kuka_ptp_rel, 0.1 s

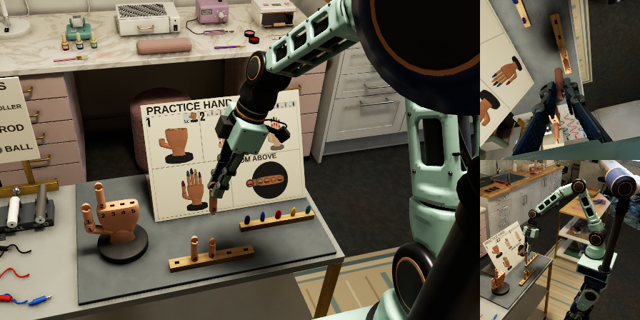R joints 4 27 21 111 15 40 -86, 469 197 231, 0 33 -94, -100 0 0, 16. Torso joints 439. Base. Camera -247 390 901, 74 -25 -63, -28 -96 5

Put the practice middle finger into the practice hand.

PTP_REL {A1 -2.65, A2 0.86, A3 -0.32, A4 -2.88, A5 -0.89, A6 1.20, A7 3.06}
GRIP(0.0)
